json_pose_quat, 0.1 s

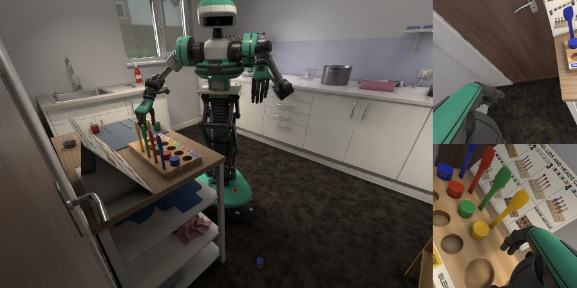R 461 -282 967, 0 -1 -100, 100 -10 0, 58, tips 15 10 124, 24 83 125, 6 84 125, -10 40 66, -21 39 60. L 420 267 1128, 0 0 -100, -100 0 0, 96, tips 15 12 123, 21 -106 124, 4 -106 125, -13 -107 122, -28 -104 102. Base. Camera 1315 304 1347, -86 -22 -46, -23 97 -3
{"right": {"position": [0.461, -0.282, 0.967], "rotation": [0.004, 0.741, 0.672, -0.003], "gripper": 0.058, "thumb": [0.015, 0.010, 0.124], "index": [0.024, 0.083, 0.125], "middle": [0.006, 0.084, 0.125], "ring": [-0.010, 0.040, 0.066], "little": [-0.021, 0.039, 0.060]}, "left": {"position": [0.420, 0.267, 1.128], "rotation": [0.002, 0.707, -0.707, 0.001], "gripper": 0.096, "thumb": [0.015, 0.012, 0.123], "index": [0.021, -0.106, 0.124], "middle": [0.004, -0.106, 0.125], "ring": [-0.013, -0.107, 0.122], "little": [-0.028, -0.104, 0.102]}, "base": [0.000, 0.000, 0.000]}

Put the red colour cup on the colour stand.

{"right": {"position": [0.450, -0.337, 0.972], "rotation": [0.004, 0.753, 0.658, -0.002], "middle": [0.007, 0.084, 0.125], "ring": [-0.010, 0.041, 0.066], "little": [-0.021, 0.039, 0.059]}}
